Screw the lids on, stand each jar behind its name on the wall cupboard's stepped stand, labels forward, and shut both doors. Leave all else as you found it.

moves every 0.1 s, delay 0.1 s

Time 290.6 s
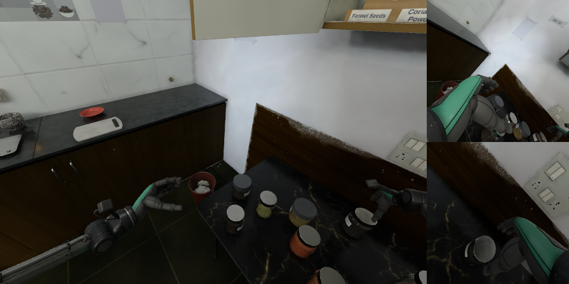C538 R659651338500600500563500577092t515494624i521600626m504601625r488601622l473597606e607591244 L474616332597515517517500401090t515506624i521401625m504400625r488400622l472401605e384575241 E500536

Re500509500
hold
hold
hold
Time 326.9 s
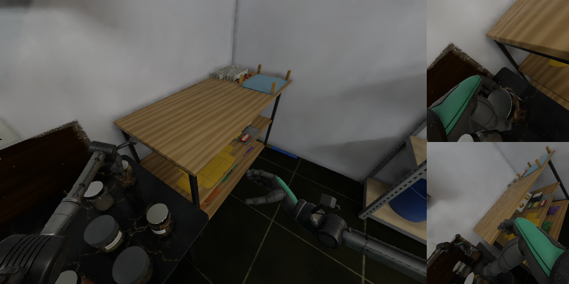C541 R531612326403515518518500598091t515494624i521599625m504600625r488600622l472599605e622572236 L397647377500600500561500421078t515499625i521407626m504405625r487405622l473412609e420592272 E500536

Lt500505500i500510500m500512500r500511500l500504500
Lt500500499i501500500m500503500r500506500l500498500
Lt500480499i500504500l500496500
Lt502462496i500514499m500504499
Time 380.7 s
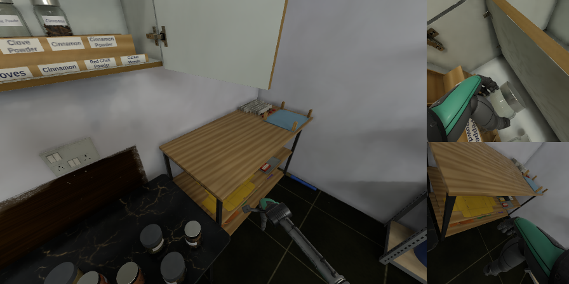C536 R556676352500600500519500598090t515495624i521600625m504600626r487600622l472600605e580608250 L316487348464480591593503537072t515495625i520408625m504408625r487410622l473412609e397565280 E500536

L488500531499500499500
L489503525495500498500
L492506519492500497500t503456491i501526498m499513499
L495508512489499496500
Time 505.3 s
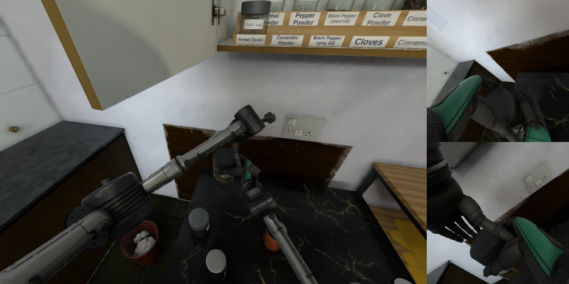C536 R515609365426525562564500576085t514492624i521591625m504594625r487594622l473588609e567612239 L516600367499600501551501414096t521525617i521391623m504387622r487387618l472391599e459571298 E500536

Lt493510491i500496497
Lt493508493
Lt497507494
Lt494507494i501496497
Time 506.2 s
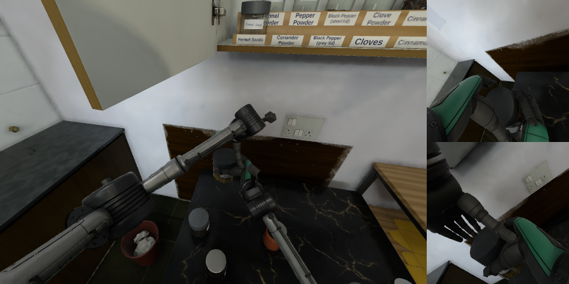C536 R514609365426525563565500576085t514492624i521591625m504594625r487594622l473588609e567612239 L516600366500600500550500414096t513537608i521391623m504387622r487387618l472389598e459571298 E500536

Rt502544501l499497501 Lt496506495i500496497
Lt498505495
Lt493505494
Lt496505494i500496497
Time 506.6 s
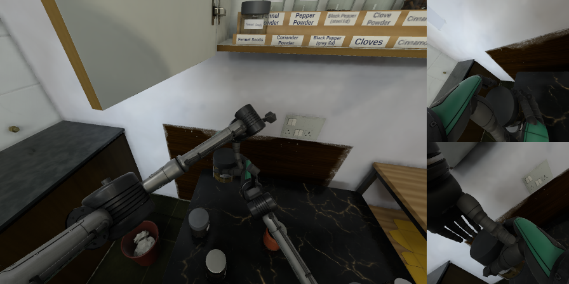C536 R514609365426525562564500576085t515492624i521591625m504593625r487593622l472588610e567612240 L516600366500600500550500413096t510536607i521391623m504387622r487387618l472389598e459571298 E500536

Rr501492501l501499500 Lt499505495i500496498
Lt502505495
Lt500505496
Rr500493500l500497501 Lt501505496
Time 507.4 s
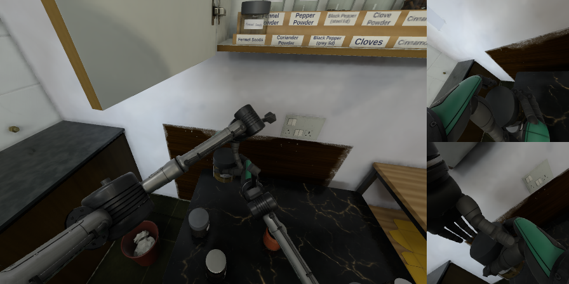C536 R515609365426525562564500577085t515492624i521591625m504593625r487593622l472588610e567612240 L516600366500600500550500413096t511537606i521391623m504387622r487387618l472389598e459572298 E500536

hold
Rl500497501
hold
Lt502503497
Rr501492500l500499500
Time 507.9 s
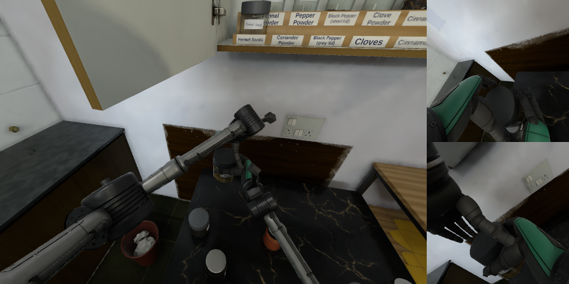C536 R515609365426525562564500577085t515492624i521591625m504593625r487593622l472588610e568612240 L516600366500600500550500413096t512537606i521391623m504387622r487387618l472389598e458572298 E500536

Lt503503497
Lt500503497
Rl500497501 Lt502504497
Lt503504497
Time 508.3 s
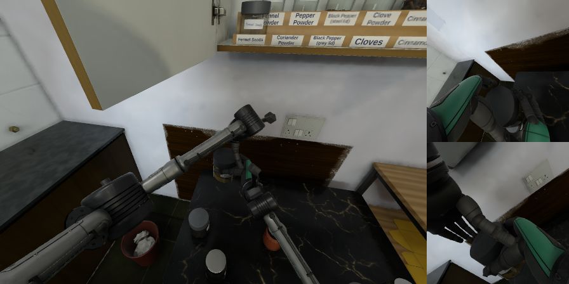C536 R515609365425525562564500577085t515492624i521591625m504593625r487593622l472588609e568612240 L516600366500600500550500413096t512538606i521391623m504387622r487387618l472389598e458572298 E500536

Lt501504497
Rt500545501l501498500 Lt499503497
Lt498502497
Lt500503497
Lt497503497
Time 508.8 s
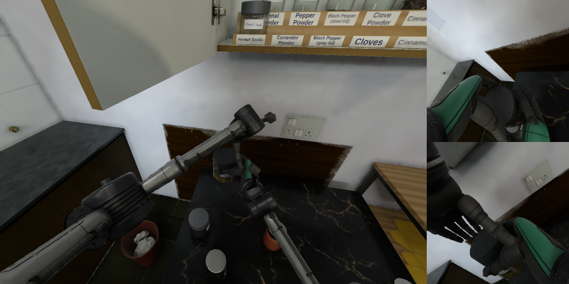C536 R514609365426525562564500577085t515492624i521591625m504593625r487593622l473588609e568612240 L516600366500600500550500413096t511537606i521391623m504387622r487387618l472389598e459572298 E500536

Lt499503497i501497498
Lt498502497i501497498e497497502
Lt497502498i500497498
L499499500t497503497i500496497e496495504
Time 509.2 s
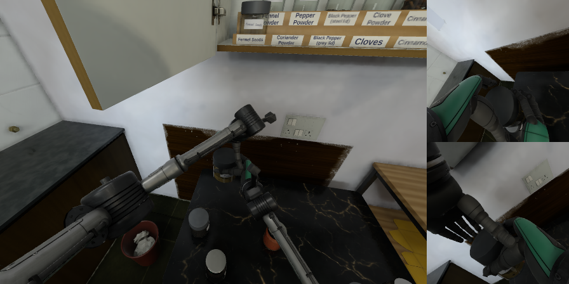C536 R514609365426525562564500577085t515492624i521591625m504593625r487593622l473588609e567612240 L516600366500600500550500413096t510537606i521391623m504387622r487387618l472389598e458571298 E500536

L500495499t500503497i500496497e496492504
L500490500t500503497i500496497e496490505
L497479499500502500500t501501499i500496497e493489505
L491471499500505500500t504489508i500496497
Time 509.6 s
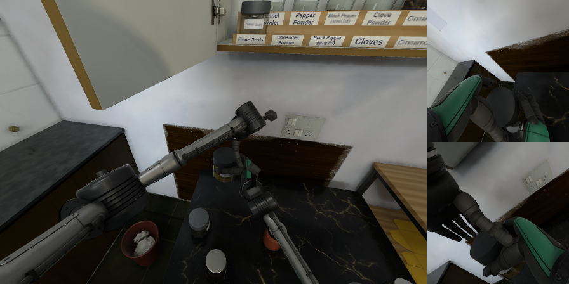C536 R515608365426525562564500577085t515492624i521591625m504593625r487593622l473588609e567612240 L516597366500600500550500413096t509537606i521391623m504387622r487387618l472389598e457568300 E500536

R503493500e507498503 L482468498499512499500t505484512e473490506
R506486500500501500500e511497505 L474473497499518499500t505485509e461493504
R512474501500502500500e514496507 L467489497498524499500t505492504i501496497
R518463501500503500500e515496509 L463508496497529499500t503497502i501496497
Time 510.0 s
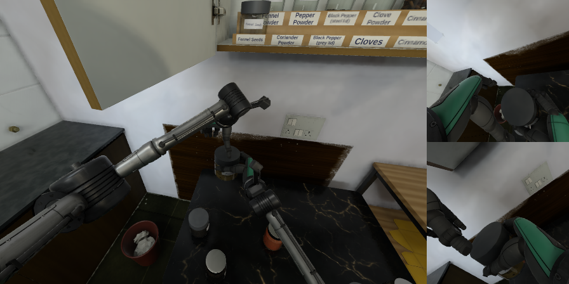C536 R516605365426525563565500576085t515492624i521591625m504593625r487593622l473588609e570611241 L508586365500600499532499405096t515521618i521391623m504387622r487387618l472389598e447564302 E500536

R524452502500504500500e518494514 L464529496496532499500t499499501i500496497
R528445503500505500500e519493518 L469543495496534498500i500496497
R531440503500505500500e518491521 L476554495497534498500i500496497
R531440502500505500500e516490523 L482560494497534498500i500496497
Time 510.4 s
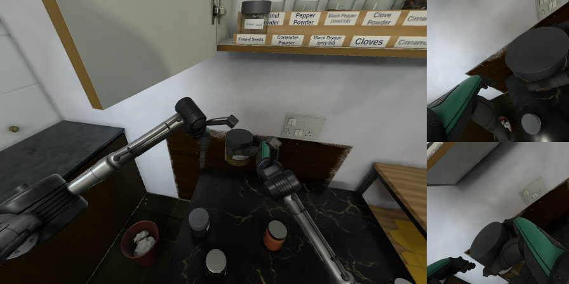C536 R527585367430526567569500572085t515492624i521591625m504593625r487593622l473588609e577609246 L494599363500600493486493401096t515520619i521391623m504387622r487387618l472389598e425571296 E500536

R531440501500505500500e514488525 L487563492497533497500
R531440500501506500500e512486528 L490565491498533497500
R531439500501506500500e511484530 L492566489500532497500
R531440500500506500500e510482533 L494567488501531498500
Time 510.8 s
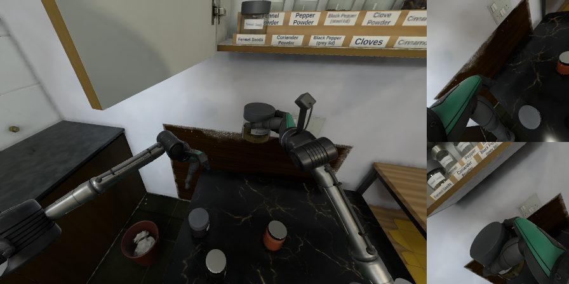C536 R538564367435526571574500567085t515492624i521591625m504593625r487593622l473588609e583604256 L489622360499600490447491416096t515520619i520391623m504387622r487387618l472389598e415578287 E500536

R531440499500506500500e509479535 L495567487503530498500
R531441498500506500500e508476535 L497566485504529498500
R532441498500506500500r500492501l499497501e508472535 L497559485505526498500
R532440498501507500500e508467535 L498551486505522498500
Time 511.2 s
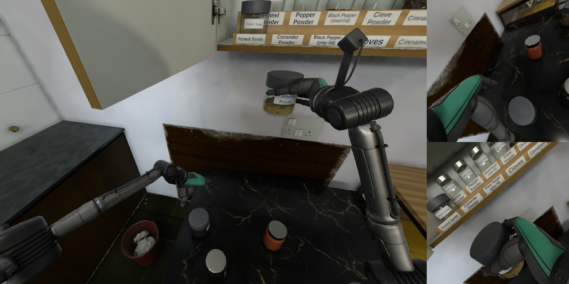C536 R553537367442526577580500560085t515492624i521591625m504593625r487593622l473588609e587595270 L487652354498600494413496450096t515520619i520391623m504387622r487387618l472389598e416584282 E500536

R532440498501507500500e508463533 L498538489504517498500
R531441500500507500500e507460532 L499525492503512499500
R532441503500506500500e507456529 L499512496
R532443506500506500500r500493500l501497501 L499505499501502500500
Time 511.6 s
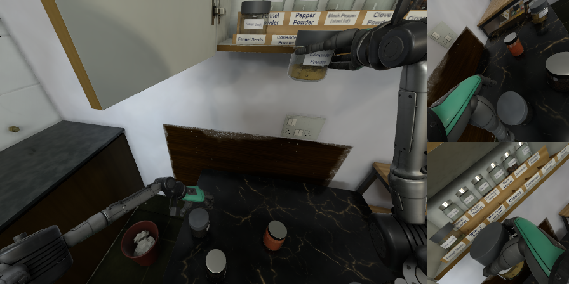C536 R566513368450526582585500552085t515492624i521591625m504593625r487593622l472588609e590580284 L486667351500600499405500470096t515520619i520391623m504387622r487387618l472389598e421589280 E500536

R530449513501505500500 L500500500
R526457520501505500500
R521469526i499473498l500499500
R515479527
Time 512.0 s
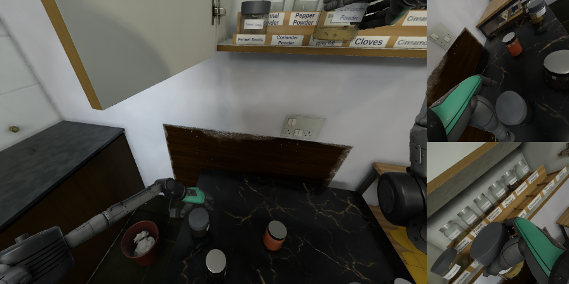C536 R579493374455526586589500546085t515492624i521591625m504593625r487593622l472588610e591563294 L486667351500600500404500471096t515520619i520391623m504387622r487387618l472389598e421590280 E500536

R509489523501501500500
R505494517l501497501
R502498509
hold
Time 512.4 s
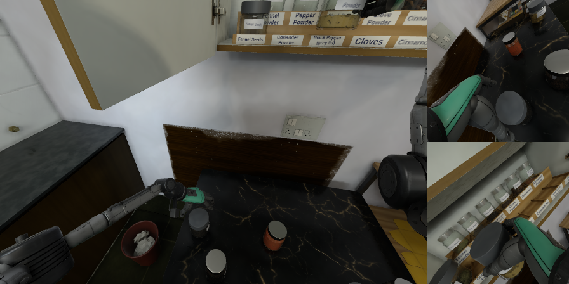C536 R583489383456526586589500546085t515492624i521591625m503593625r486593622l472588610e590556296 L486668351500600500404500471096t515520619i520391623m504387622r487387618l472389598e421590280 E500536

Rt500545501l500499500
hold
hold
Rr501493500l501497501
hold
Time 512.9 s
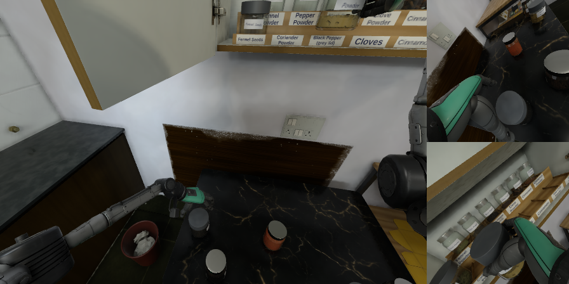C536 R583489384456525586589499545085t515492624i521591625m503593625r486593622l472588609e590556297 L486667351500600500404500471096t515520619i520391623m504387622r487387618l472389598e421590280 E500536

R499499500
Rt499545501l500499500
R499499499
hold
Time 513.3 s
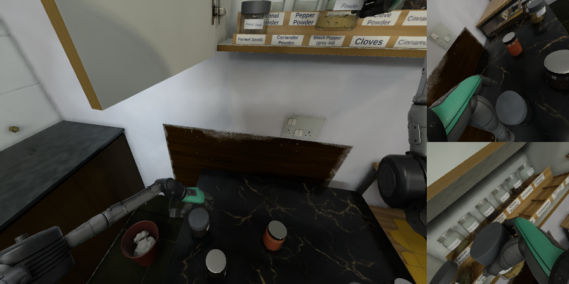C536 R582490384456525586589499546085t515492624i521591625m503593625r487593622l472588610e589556297 L486667351500600500404500471096t515520619i520391623m504387622r487387618l472389598e421590280 E500536

Rl500497501
R499498501 L500501500
R496499505 L501506500
R492499512500500499500t501545501l501498500 L501513500
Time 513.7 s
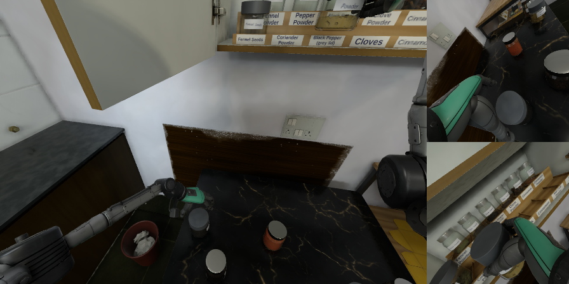C536 R582489384456525586589499545085t514492624i521591625m503593625r487594622l472588610e589556297 L486668351500600500404500471096t515520619i520391623m504387622r487387618l472389598e421590280 E500536

R487500522 L502522499
R483500529500500499500 L501527499
R480500533l500497501e486488508 L501526499
R481499535e486484508 L500521500
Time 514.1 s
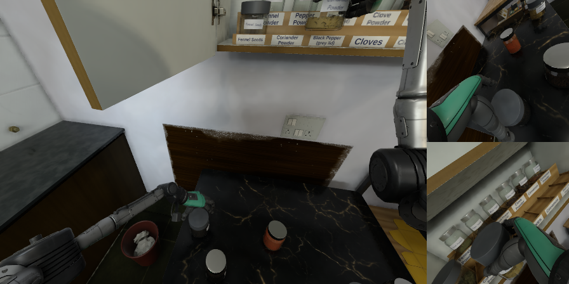C536 R577490392456526586589499546085t514492624i521591625m503593625r487594622l472588609e585553299 L487676351500600500404500471096t515520619i520391623m504387622r487387618l472389598e427592280 E500536

R482498535501500500500 L500513500
R482498534 L500507500
R481499533
R483501531 L500500499
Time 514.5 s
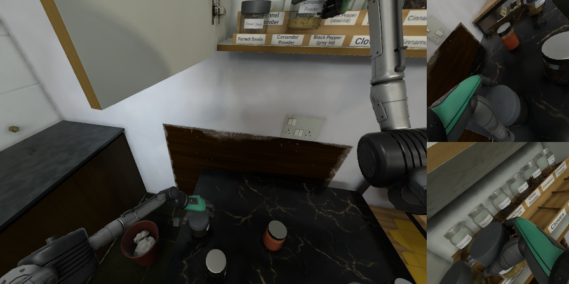C536 R570490407456526586589498546085t514492624i521591625m503593625r487594622l472588609e578546303 L487682351500600500404500471096t515520619i520391623m504387622r487387618l472389598e432593280 E500536

R486504524
R491508516
R496512507
R500514502
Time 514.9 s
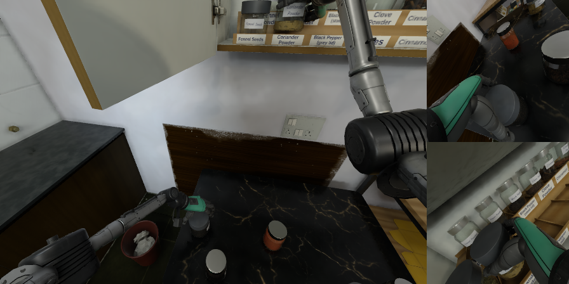C536 R564492418456526586589498546085t514492624i521591625m503593625r487594622l472588609e572541304 L487682351500600500404500471096t515520619i520391623m504387622r487387618l472389598e432593280 E500536

R501511499
R500506499
hold
hold
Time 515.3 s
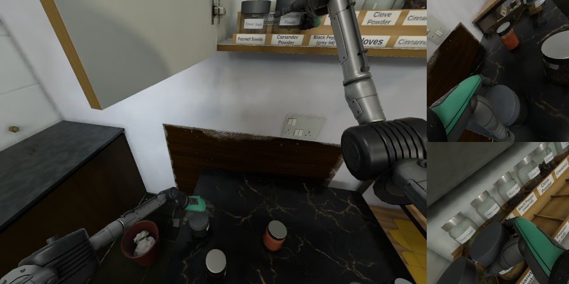C536 R564497419456526586589498546085t514492624i521591625m503593625r487594622l472588609e572544304 L487682351500600500404500471096t515520619i520391623m504387622r487387618l472389598e432593280 E500536

hold
R500499498
hold
hold
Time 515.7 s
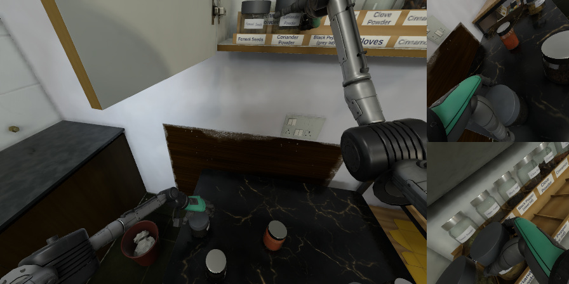C536 R564497419456526586589498546085t514492624i521591625m503593625r487594622l472588609e572545304 L487682351500600500404500471096t515520619i520391623m504387622r487387618l472389598e432593280 E500536

hold
Lt500496502i501499500m500502501r500501501l500505504
R500500499 Lt500491504i501510503m500508504r500507504l501511507
R500502499 Lt500487505i500515503m500512504r500512504l501513508
R500504499t502545501r500492500l500498500 Lt500489503i500511501m500512502r500512502
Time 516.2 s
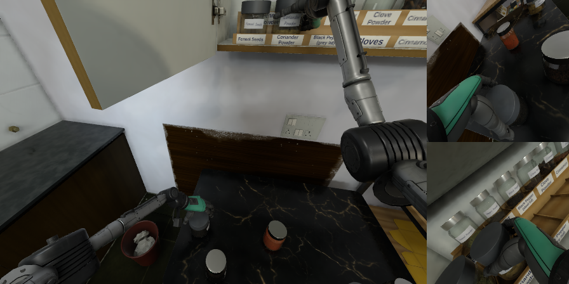C536 R564498419456526586589498546085t514492624i521591625m503593625r487594622l472588609e573545304 L487682351500600500404500471096t515516621i521394624m504390623r487389619l472394601e432593280 E500536

R500504499 Lt500491501i500505500m500511500r500511500l500507503
R500505500 Lt500505498i500497500m500512500r500512500l500507503
R499498500 Lt500502500i500505501m500500501r500506500l500502501
R499497500 Lt500481503i499515501m500503500
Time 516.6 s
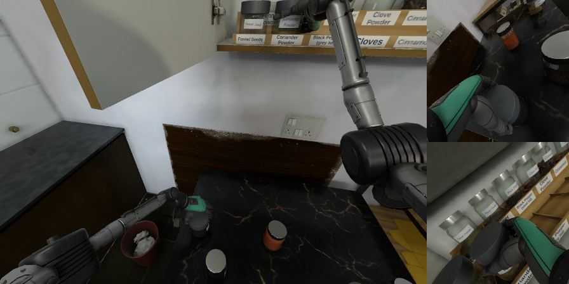C536 R564499419456525586589498546085t517492624i521591625m503593625r486593622l472587609e573546304 L487682351500600500404500471091t515509623i521402625m504405625r487407621l472407608e432593281 E500536

Lt501461502i499524500m500507500
Lt501455499i499526499m500510499
Rt498545501m501483499 Lt501457499i499530498m500517498r500501500l500501500
Lt501455499i499534497r500506500l500505502
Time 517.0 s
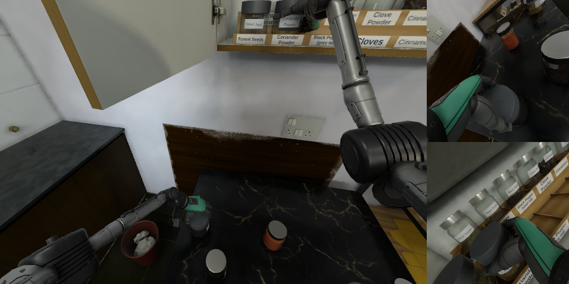C536 R564499419456526586589498546085t516492624i521591625m503593626r486593622l472587609e573546304 L487682351500600500404500471083t516503625i521404625m504404625r487407621l473407608e432593280 E500536

Lt501456499
Rt499525503i500485500m501491499r500496500l500499500 L500497500t501454499r500506500
R500499499500500499500t500502501i500499500m500499500r500499500l500499500 L500492500
Rt501499500i500501500m500501500r500501500l500500501 L500482500
Rt501500499i500501500m500501500r500502500l500502500 L500471500
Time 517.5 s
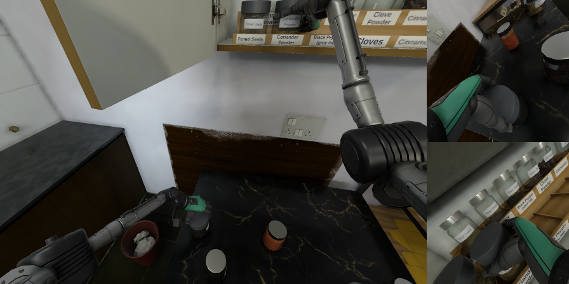C536 R564499419456526586589498546088t515490624i520592625m503594626r486593622l472588609e573546304 L487681350500600500404500471084t515505625i521406625m503405625r487410621l472411609e431593280 E500536

Rt500501499i500501500m500502500r500502500l500502500 L502459500500502500500
R499499498t500499499i500502500m500502500r500502500l500502499 L506450499500506500500
R500499496t499494497i500508500m500508500r500508500l500508497 L510444499500510500500
R503498493i501512499m501510500r501510500l501508497 L515441498500515500500
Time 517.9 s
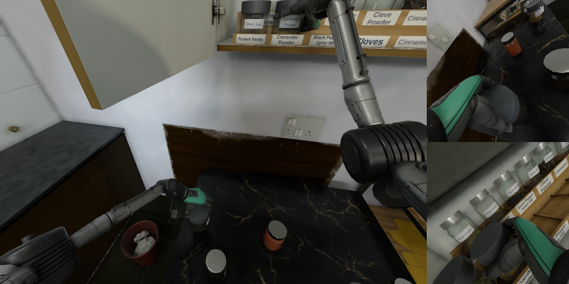C536 R564498419456526586589497546092t516489622i520595625m503596626r486596622l472589609e573546304 L488666351500600500403500474084t516505625i521406625m503405625r487410621l472411609e422590280 E500536

R506496488t500497499i501510498r501509500l500512494 L519439497500519500500e500480519
R510495481t500501501i501503499r501504500 L523439497499523500500e508478523
R511493473t500502502l499507496 L526439496499526500500e516477525
R512492464t500503502l499506497 L528440495499528499500t500453499m501517499r501506500e522477526
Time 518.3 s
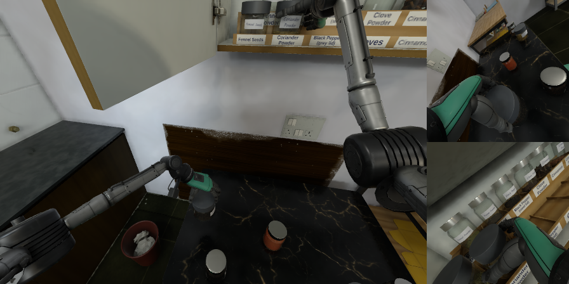C536 R566497414456526586589497546096t515484621i521607624m504606626r487607622l473599605e575548303 L495643350500600501400500499084t516505625i521406625m503405625r487410621l472411609e421582287 E500536

R509493457500499500500 L528439494500530499500e527474526
R504500451500498500500t500502501 L527440493500531500500e532472525
R499509449501497500500 L526442493499529500500e535470523
R494522450502496499500 L523449493499526500500
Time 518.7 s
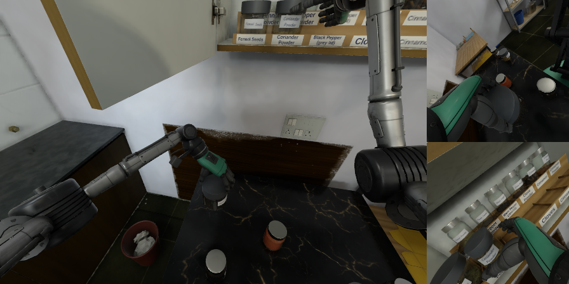C536 R570495397456525586589497546096t515487623i521606624m504606626r487607622l472604602e582556300 L506618347500600501408500540084t515505625i521406625m504405625r487410621l472411609e431572297 E500536

R492534454502494499500 L518459494500521500500
R491544459502493499500 L513471496500514500500
R490552464502491499500e515551458 L508482497500508500500
R489557468502490498500
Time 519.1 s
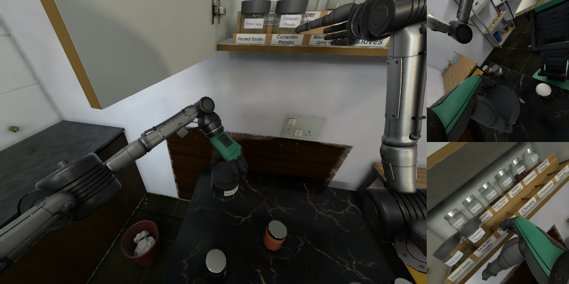C536 R567507378450523584585495552096t515488623i521606624m504606626r487607622l472604602e588574290 L514601345500600500424500565084t515505625i521406625m504405625r487410621l472411609e443562303 E500536

R490558470502490499500 L500497499500501500500
R491559472501490499500
R491559472500489499500 Lt500454499m501516499r501505500
R491560472500489499500e505529434
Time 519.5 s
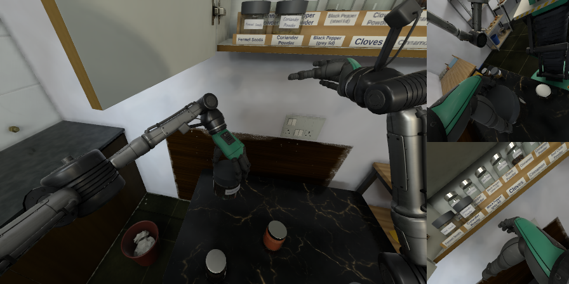C536 R563531365440522577577492563096t515488623i521606624m504606626r487607622l472604602e591594268 L514600345500600500427500568084t515505625i521406625m504405625r487410621l472411609e444561303 E500536

R491559472499489500500e504521432
R491558472498489500500e504513434
R490557472498489500500e504504437
R487558473497489500500
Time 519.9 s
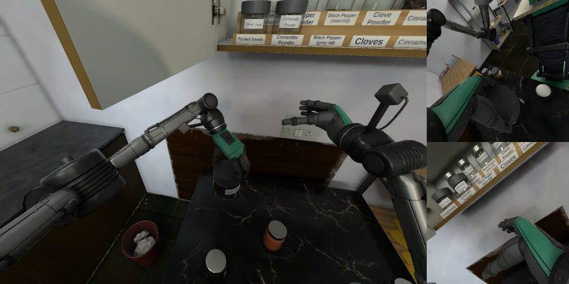C536 R559555353429523567567492574096t515488623i521606624m504606626r487607622l472604602e593603241 L514600345500600500426500568084t515505625i522406625m504405625r487410621l472411609e444561303 E500536

R484557474496489500500
R481556476496490500500 L500498500
R477556480497490500500
R472555484497491500500
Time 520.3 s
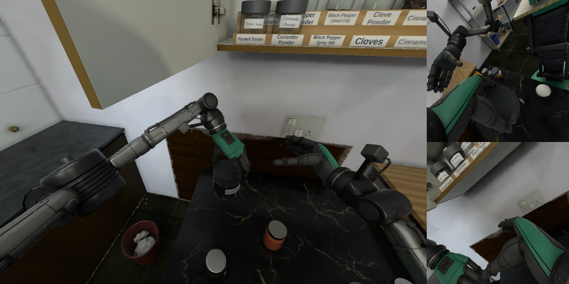C536 R552579342420525554555496583096t515488623i521606624m504606626r487607622l472604602e594601219 L514600345500600500426500568084t515505625i522406625m504405625r487410621l472411609e444561303 E500536

R470552489497492500500 Lt501455500
R470545493498493501500
R475536497498495501500
R482525499499497500500
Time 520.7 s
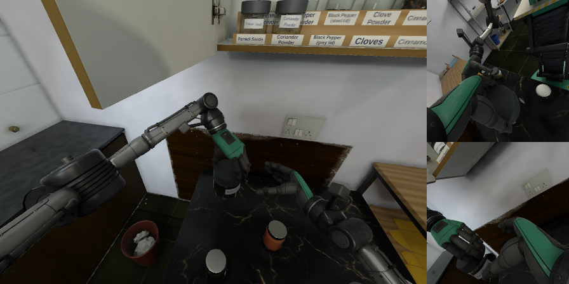C536 R540600337414526544545499589096t515488623i521606624m504606626r487607622l472604602e595599214 L514599345500600500426500568085t515506625i522406625m504405625r487410621l472411609e444561303 E500536

R489514499
R495505499500499500500
hold
hold
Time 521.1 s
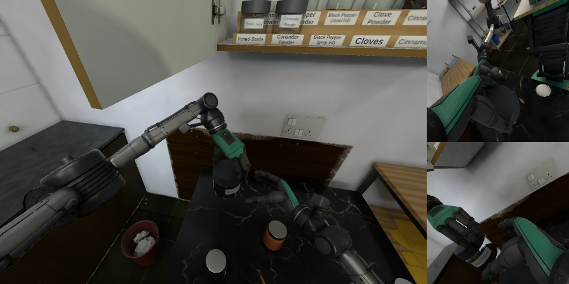C536 R535608336413526541543500590096t515488623i521606624m504606626r487607622l472604602e594600215 L514599345500600500426500568085t515506625i522406625m504405625r487410621l472411609e444561303 E500536

Lt502455500i498532497
hold
R498500501t500495498i500505498m500505497r500505497l500504497
R494500503t500492496i500508496m500508495r500508495l501505497
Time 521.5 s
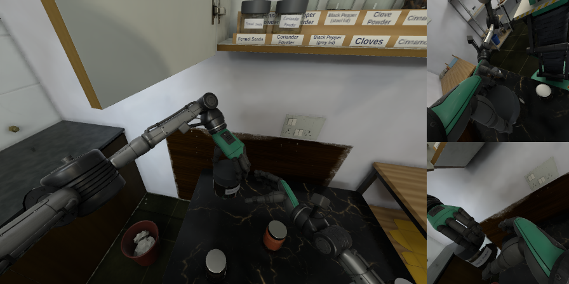C536 R534607336413526541542500591096t515487623i521606624m504607626r487607622l472605602e594600215 L514599345500600500426500568085t515506625i521406625m504406625r487410621l472411609e444561303 E500536

R487500506t500493496
R479500510499500500500l500504497
R474500513l499504497
R472500514
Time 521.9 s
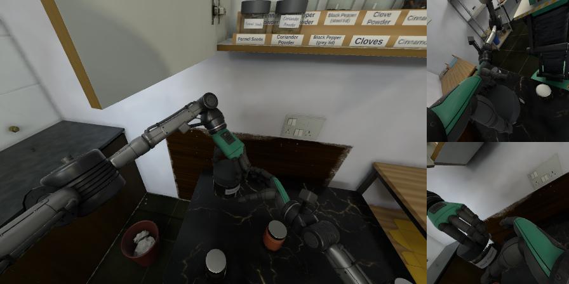C536 R529608339413526541542500591096t515480620i522614620m504614621r487615617l473609599e588604218 L514599345500600500426500568085t515506625i521406625m504406625r487410621l472411609e444561303 E500536

R474500513
R476499511
R480500508
R486499506
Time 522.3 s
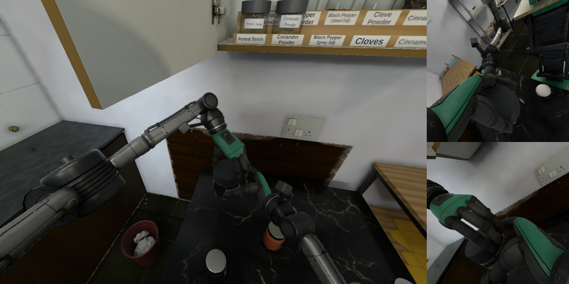C536 R518608345412526541542500591096t515479619i522614620m504614621r487615617l472612597e577610223 L514599345500600500426500568085t515506625i521406625m504406625r487410621l472411609e444561303 E500536

R492500503
R497499501
hold
hold
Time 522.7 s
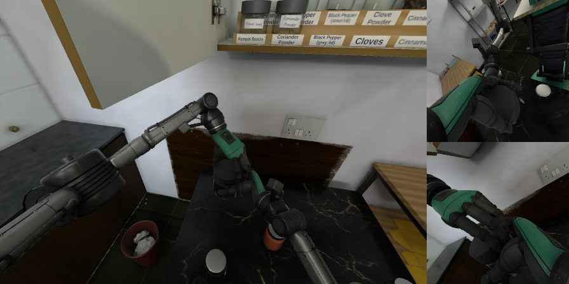C536 R514608346413526541542500591096t515479619i522614620m504614621r487615617l472612597e572611225 L514599345500600500426500568085t515506625i521406625m504406625r487410621l472411609e444561303 E500536

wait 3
R501500499
hold
Lt502456500i499533497m501516499r500505500
R500499500
Rt500503502i500496502m500498501r500499501l500498501
Rt500509505i500491505m500492505r500493504l500493505
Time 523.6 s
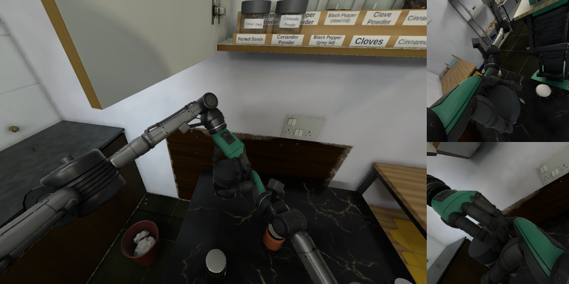C536 R515608346413526541542500591096t515479619i522614620m504614621r487615617l472612597e572611225 L514599345500600500426500568085t516506625i521407625m504406626r487411622l472411609e444561303 E500536

Rt500513505i500487505m500488504r500489505l500490507
Rt500513504i500487504m500488503r500488503l500490506
Rt500510501i500491501m500489500r500490501l500491505
Rt500495498i500491500m500488500r500489500
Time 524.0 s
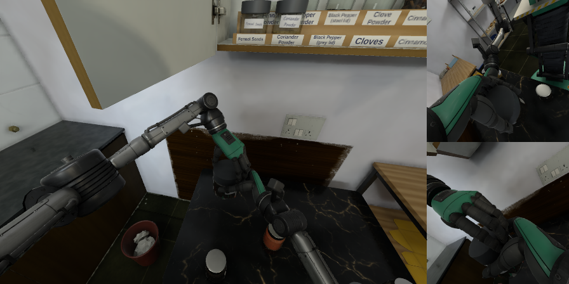C536 R515608346413526541542500591096t515491624i521600625m504602625r487604621l472602604e572611225 L514599345500600500426500568084t516506625i521407625m504406626r487411622l472411609e444561303 E500536

Rt500496499i499500500m500501500r500494500l500497502
Rt500515503i499494502m500500501 Lt500456500i498533497
Rt501537503i499482501m500492500r500499500l500498501
Rt502548501i500475500m500486500r501493501l500498501
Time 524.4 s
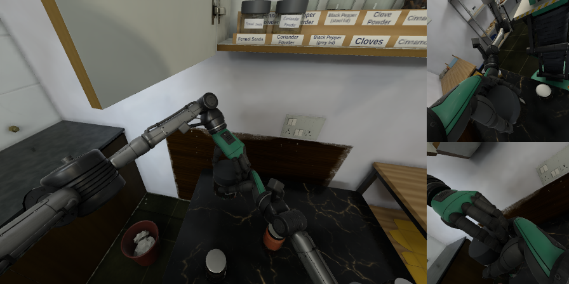C536 R515608346413526541542500591091t515491623i521595626m504597625r487595621l472596607e572611225 L514599345500600500426500568085t516506625i521407625m504406626r487411622l472411609e444561303 E500536

Ri500475499m500488499r501491501
Rt502548499i499471498m500484499l500495502
hold
hold
